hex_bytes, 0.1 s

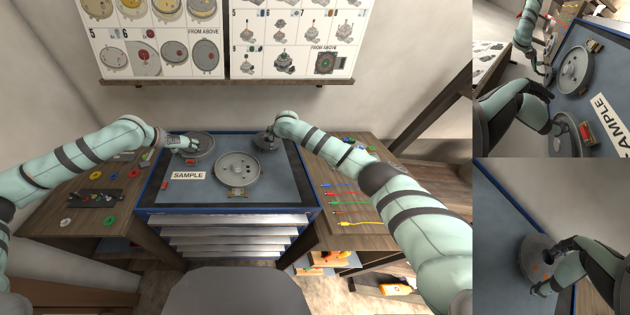R 152 474 550, 0 100 7, 0 -7 100, 66, tips 13 0 105, 18 79 105, 3 78 105. L -175 403 410, 3 92 39, -95 14 -26, 50, tips 13 -8 104, 17 -71 106, 3 -70 106. Base. Head 0 45. Camera 543, 0 73 69, 100 0 0

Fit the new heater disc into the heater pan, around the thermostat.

8037FA8178008008003EA7FF81B8008007DF8008007D5801800800800800800800600800800800800800800800800800800800800800800
